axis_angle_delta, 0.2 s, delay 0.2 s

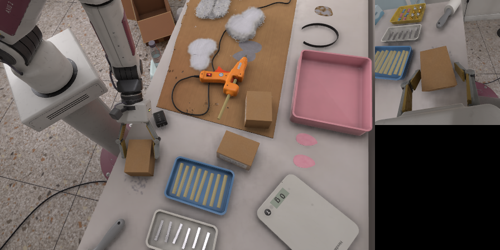R 127 -366 42, -41 -57 -72, -81 59 0, 99. Camera 213 -686 721, 13 41 -90, 83 -54 -13

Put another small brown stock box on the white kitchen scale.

position: -0.1 -0.4 -0.5; rotation: 0.51 -0.46 0.73 0.4
